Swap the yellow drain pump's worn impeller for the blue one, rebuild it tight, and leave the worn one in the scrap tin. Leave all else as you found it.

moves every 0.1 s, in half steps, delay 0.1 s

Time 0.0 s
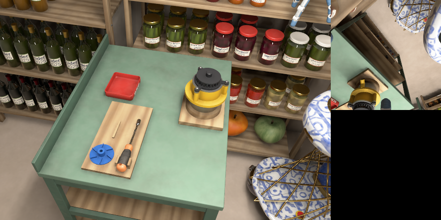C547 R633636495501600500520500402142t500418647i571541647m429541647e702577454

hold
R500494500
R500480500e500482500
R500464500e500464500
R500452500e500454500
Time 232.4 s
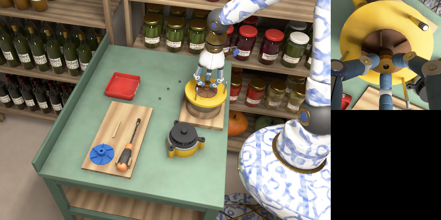C547 R545681454500600500503500400020t500482646i516509646m484509646e596566417

R500498500500472500500
Rt500510496i487490493m514496494
Rt500508497i489492494m511497495
hold
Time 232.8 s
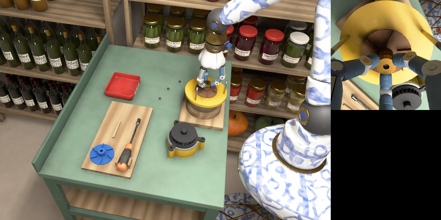C547 R545681454500600500525500403020t500482646i516509647m484509646e596566417

hold
Rt500504498i494496497m506498498
Rt500500499i499500500m501500500
Rt500499500i501500500m499500500
Rt500499500i501501500m499501500
Rt500498500i502501499m498501499
Rt500497500i502501500m498502500
Rt500496500i503502500m497502500
Ri504502500
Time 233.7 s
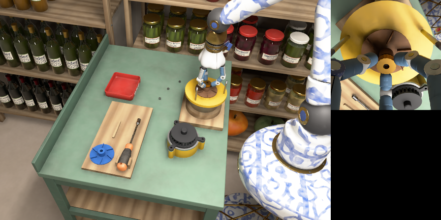C547 R545681454500600500524500403028t500478646i519511647m481511646e597566417

Ri503502500m498501500
hold
R500500500500526500500m499500500
R500500500500574500500
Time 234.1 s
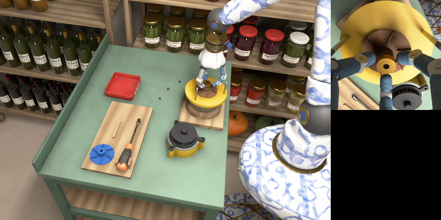C547 R545681454500600500523500403033t500476646i522513647m479512646e596566417

R500500500500610500500m499500500
R500500500499620502500
R500498500499622502500
R500498500500622500500
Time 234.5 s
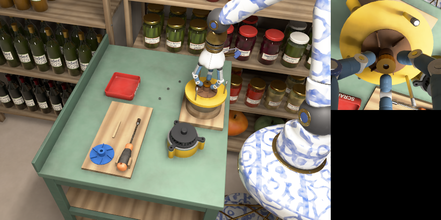C547 R545681454499600500448500415034t500476646i522513647m478512646e593565413

R500500500500622500500
R500500500499622502500
R500500500499622502500
R500500500500622500500
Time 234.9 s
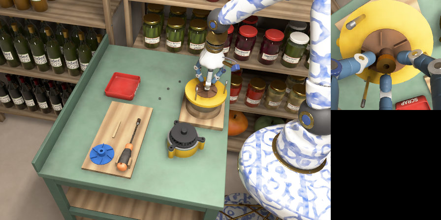C547 R545681454499600500401500488034t500476646i522513647m478512646e589565410

R500500500500622500500
R499498502499622502500
R500498500499622502500e494500495
R500500500499622502500
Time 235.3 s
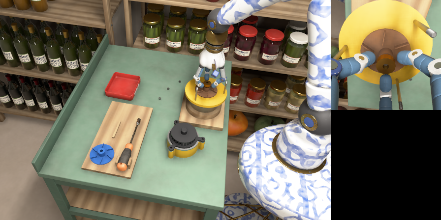C547 R545681454500600500428500570034t500476646i522513647m478512646e587565408

R500500500499622502500
R498500499499622502500
R500500500500622500500
R500500500500622500500
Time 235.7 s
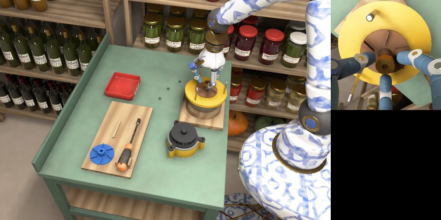C547 R545681454500600500510500600034t500476646i522513647m478512646e584565406

R500500500499622502500
R500500500499622502500
R500500500500622500500
R500498500500622500500
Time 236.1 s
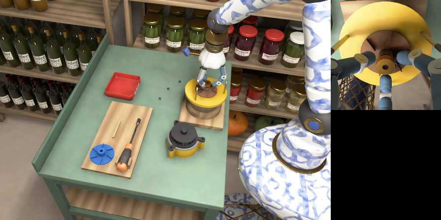C547 R545681454500600500584500555034t500476646i522513647m478512646e581565403

R501498498500622500500
R501500498499622502500
R500500500499594502500
R500500500500548500500
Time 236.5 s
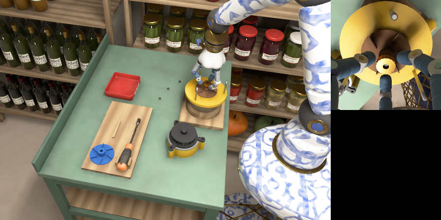C547 R545681454499600500596501471034t500476646i522513647m478512646e578565401

R500500500
hold
hold
Rt500504500i495497500m504498500
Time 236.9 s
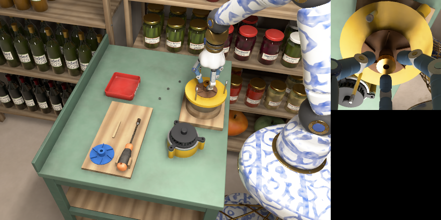C547 R545681454500600500591500460034t500476646i522513647m478512646e578565400

hold
Rt500504500m504498500
Rt500504500i495497500m504498500
Rt500504500i495497500m504498500
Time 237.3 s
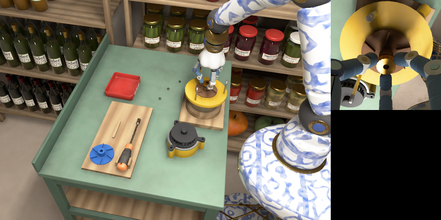C547 R545681454500600500592500460025t500480646i517510647m482510647e578565400

Rt500504500i499499500m501500500
Rt500503498i495497497m505497497
Rt500507496i489493493m511494494
Rt500512494i483490490m517490491
Ri483490490m517491491
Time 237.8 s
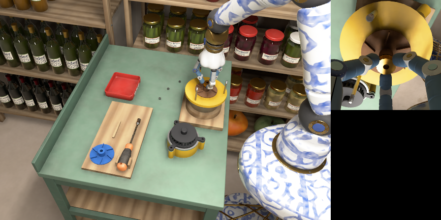C547 R545681454500600500592500460021t500482646i516509646m483509646e577565400

R500498500500474500500
R500498500500426500500
R500498500500392500500e519498515
R500498500501380498500
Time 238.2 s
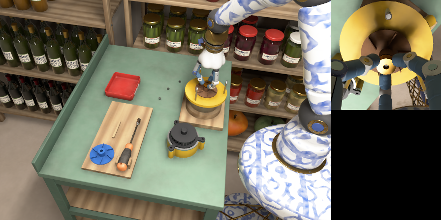C547 R545681454500600500600500504020t500482646i516509646m483509646e579565402

R500498500501378498500
R500498500500378500500
R500498503500376500500
R500498503500378500500
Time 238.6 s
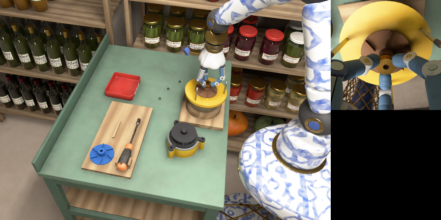C547 R545681454500600500559500581020t500482646i515509646m483508646e582565404

R500498500500378500500
R500498500500378500500
R499498502501378498500i484490491m517494491
R499496502501378498500
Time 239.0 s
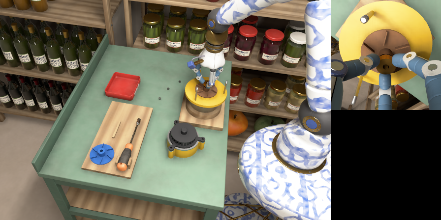C547 R545681454500600500474500597020t500482646i515509646m483508646e585565407

R500496500500378500500
R500498500500378500500e520500514
R499498502500376500500
R499498502500378500500
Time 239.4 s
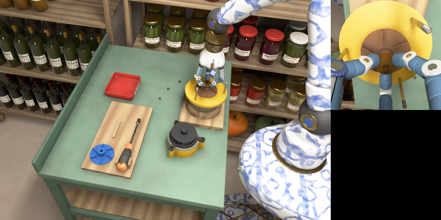C547 R545681454500600500408500540020t500482646i516508646m484509646e588565409

R500498500500378500500t500512494m515493493
R500498500501378498500
R500500500501378498500
R500500500500378500500
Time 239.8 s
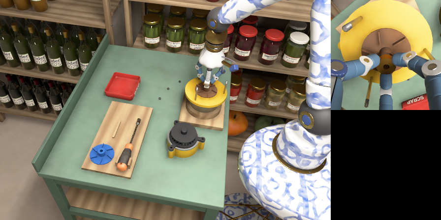C547 R545680454500600500411500453020t500482646i516508647m484509646e591565411

R500500500500378500500
R500498500500378500500
R500498500500378500500e522504518
R500500500500376500500
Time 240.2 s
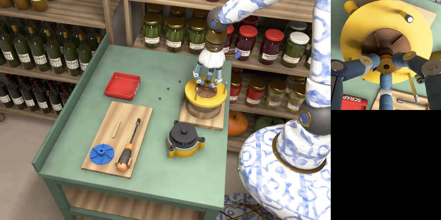C547 R545680454500600500481500402020t500482646i516509647m484509646e594566415

R500500500503404500500
R500500500502452501500
R501498498500488500500
hold
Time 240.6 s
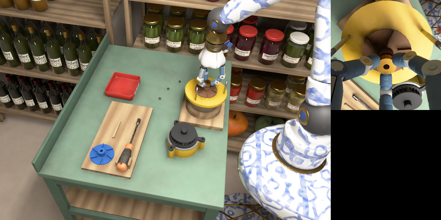C547 R545680454500600500525500403020t500483646i516509647m484509646e596566416

hold
R500496500
R500490500i483492491
R500486500
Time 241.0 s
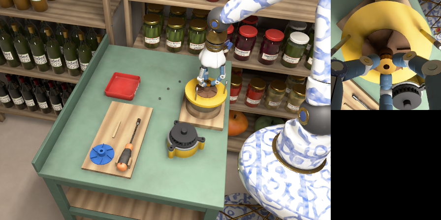C547 R545679454500600500524500403020t500483646i516509647m484509646e597566416

R500482500
R502474504500502500500
R506466512500508500500
R516468534500526500500
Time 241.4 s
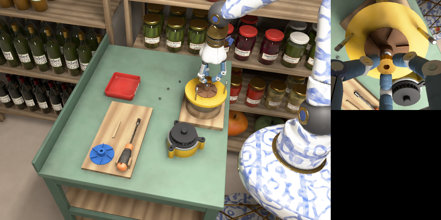C547 R546674455500600500522500402020t500483646i516509647m484509646e598564413

R529474557500546500500
R535484575500556500500
R538494580500562500500
R540500581500564500500
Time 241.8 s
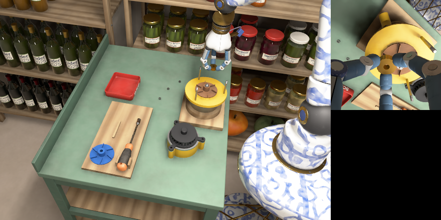C547 R553670469500600500484500401020t500483646i516509647m484509646e599566416

R538502580500562500500
R538512577500560500500
R536528573500558500500
R529560560501546498500
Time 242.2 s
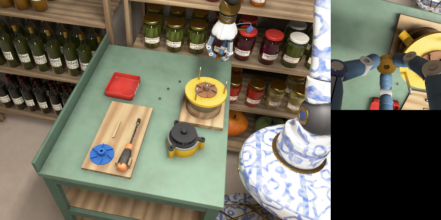C547 R560673485500600499442499418020t500483646i516509647m484509646e599571426

R520592542503532500500
R513610529503522500500
R511614522502518501500
R509606518502514501500e491552555
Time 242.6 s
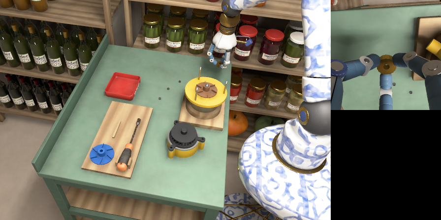C547 R564695493500600499427499431020t500483646i516509647m484509646e596581438

R507594513502510501500e492550548
R504578508503508500500e491542536
R502562504501504498500e490534525
R499540502
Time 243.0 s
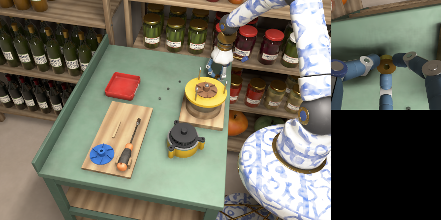C547 R565712495500600500423500436020t500483646i516509647m484509646e594591447

R500524500
R500510500502500501500
R500502500
hold
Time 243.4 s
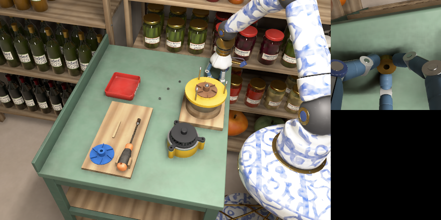C547 R565715495500600500423500436020t500483646i516509647m484509646e594593448

hold
Rt500505498i491495496m508496497
Rt500499500i499500500m501500500
Ri501500500m499500500
Rt500499500i501501500m499501500
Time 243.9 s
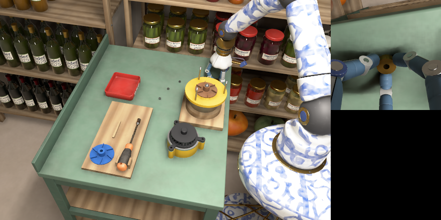C547 R565715495500600500423500436023t500481646i517510647m483510647e594592448

Rt500498499i502501499m499501499
Ri502501499m498501499
Rt500491500i508505499m493504499
Rt500492501i507504500m493504500
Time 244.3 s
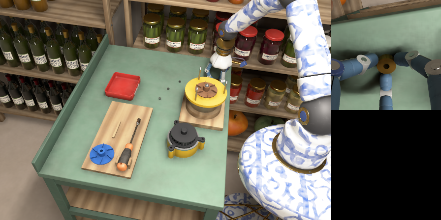C547 R565715495500600500423500436029t500478645i520511646m480511646e594592448

hold
hold
R500494500
R500484500
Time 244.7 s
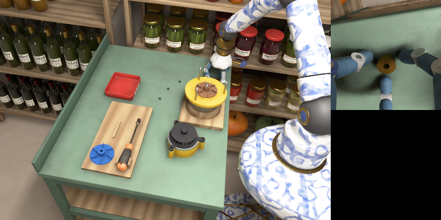C547 R565715495500600500423500436041t500472646i525514646m475514646e594592448

R500476500t500499500
R501470498
R501474498
R500486500
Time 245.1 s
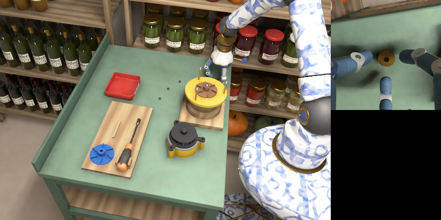C547 R565709495500600500423500436042t500471646i525514646m475514646e595589445

hold
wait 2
Rt500497501i502501501m498501501
Rt500485504i513508504m487508504
Rt500468505i529517505m470517505
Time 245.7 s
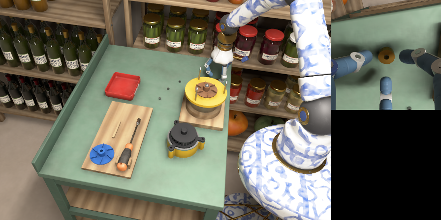C547 R565709495500600500423500436045t500469647i526515647m474515647e595589445

Rt500459501i539523500m460523500
Rt500463497i534520496m466520496
Rt500476495i521512495
Rt500488497m491505497
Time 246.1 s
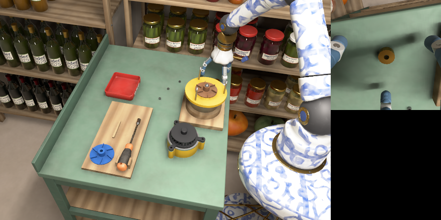C547 R565709495500600500423500436135t500425649i565538649m434538649e595589445

hold
hold
hold
R500490500t500509500i496497500m505497500
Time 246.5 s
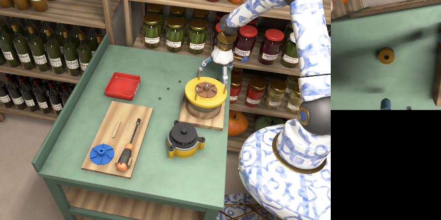C547 R565709495500600500423500436142t500417647i570541647m429541647e595589445

R500478500t500513500i491495500m510494500
R500464497i491494500m510494500
R498454496t500508499i491495499m509495499
R498450493t500506499i491495499m509495499
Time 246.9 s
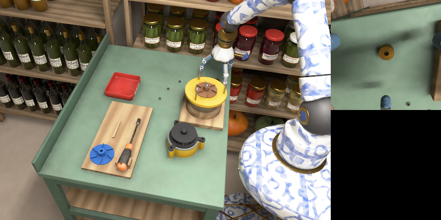C547 R565704495500600500423500436125t500430647i562535647m439535647e596585442

R498448493t500505500i491495500m510494500
R496448492t500505500i490494500m511494500
R495448491t500507500i489494500m511494500
R495448491498498499500t500508500i490494500m511494500
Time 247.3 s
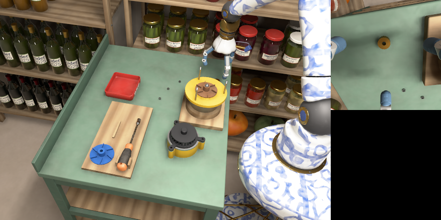C547 R564693493500600501423500436103t500437647i550529647m451528647e597579436

R496448492t500508500i490494500m511494499
R495448491t500508500i490494496m511494495
R494448488500498500500t500508500i490494493m510494491
R493452484t500509500i489494489m511493488
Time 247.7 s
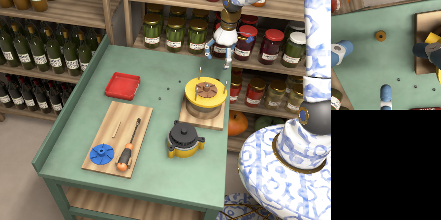C547 R563681491500600500424500435076t500447647i538522645m464521644e598575431

R489456478500498500500t500510498i489494489m510494490
R486462470500496500500t500512493i490495493m509495495
R482470462t500512489i491495496m509495498
R480480458497496500500t500512489i492495499m510494500
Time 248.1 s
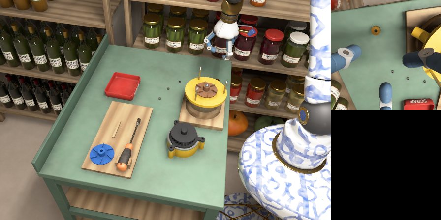C547 R561673486500600501425501434048t500460642i525515634m476514633e598570424

R478490454497494500500t500511492i490494499m509495499
R478494454500494500500t500508496i495497500m505497500
R477498453500496500500t500506499i495497500m504498500
R477500453500496500500t500505500i497498500m502499500
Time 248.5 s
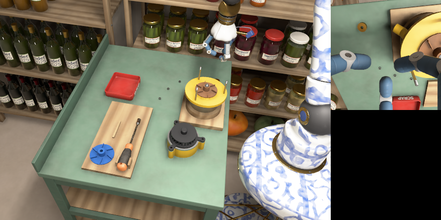C547 R556670476500600501428500431026t500473633i516509633m485509633e597567418

R477500453500494500500t500505500
R477500453497494500500t500507500
R477500453497496500500t500506500
R478502454500496500500t500505500
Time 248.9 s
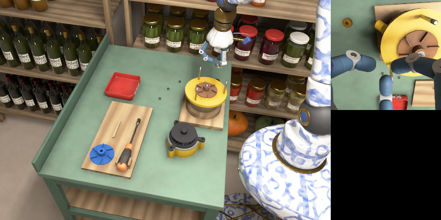C547 R551671466500600500430500428019t500480633i514508633m486508633e596565413

R478506454500494500500t500501499i498499499m502499499
R478514457500494500500t500503498i495497497m505497497
R479524462t500502500i500501500m499500500
R486530473500498500500i501501501m499501501
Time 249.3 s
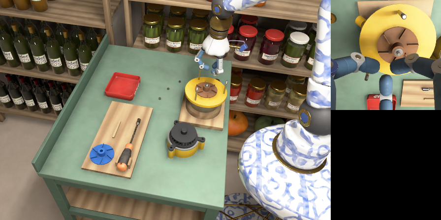C547 R547673457500600501433501426012t500484632i511506631m489506631e594564410

R493532484499498502500
R498526493
R500518497i501500500
hold
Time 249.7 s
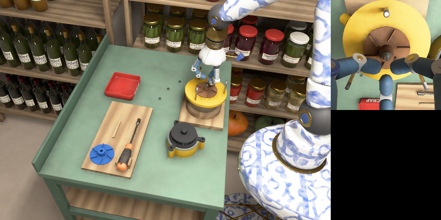C547 R545679454500600500433500425014t500485633i513508633m487508633e593565412

R500502500
hold
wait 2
R500502500
R500508500
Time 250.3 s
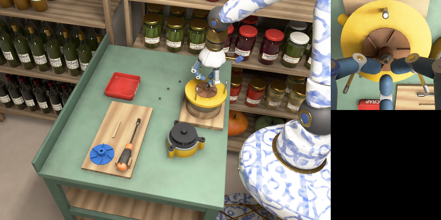C547 R545680454499600500433500425015t500485633i513508632m487508633e593565412

R500510500
R500512500
R498512499
R498512499
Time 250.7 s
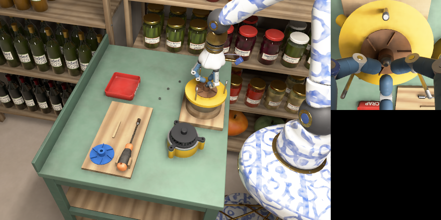C547 R545682453500600500434500425015t500485633i513508633m487508633e592566414

R500510500
R500510500
R500512500
R500510500500500497500
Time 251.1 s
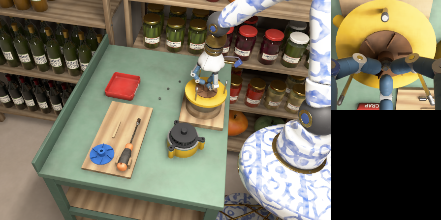C547 R545685453499600500433500425015t500485633i513508633m487508633e591566415

R500508500
R500506500500500500500
R500506500
R500504500
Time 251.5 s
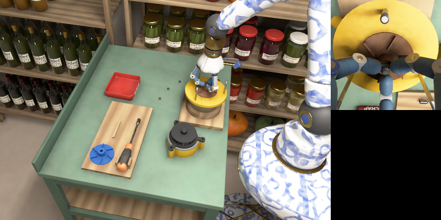C547 R545686453500600500434500425014t500485632i513508632m487508632e590567416

R500500500m499500500
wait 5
Rt500502500i498499500m502499500
Rt500505500i496498500m504498500
hold
Rt500504500i496498500m504498500
R500502500t500501499i498499499m501499499
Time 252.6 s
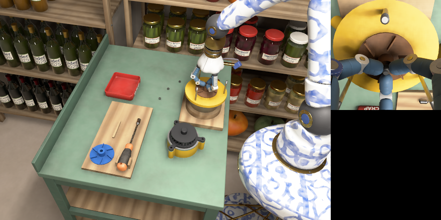C547 R545686454500600500434500425010t500488633i511507633m489507633e591567416

Rt500503497i496497496m504497496
Ri495497496m505497496
hold
hold
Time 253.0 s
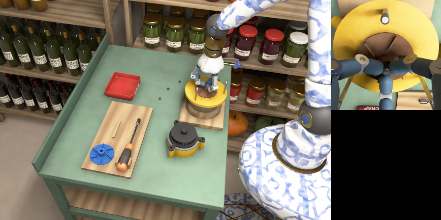C547 R545686454500600500434500425010t500487632i511507633m489507633e590567416

hold
R500496500
R500494500
R500490500
R500488500
